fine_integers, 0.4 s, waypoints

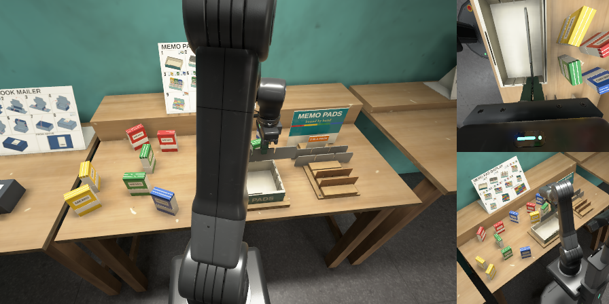R 449 -194 171, 0 0 -100, 100 0 0, 2. Base. Head -6 44. Camera -87 -10 698, 71 -8 -70, -11 -99 0
44853,-19371,17052,22208,22204,-50,200,0,0,0,-1096,7709

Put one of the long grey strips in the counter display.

44737,-12899,17862,22237,22244,23,5,-12,-10,0,-1079,7708
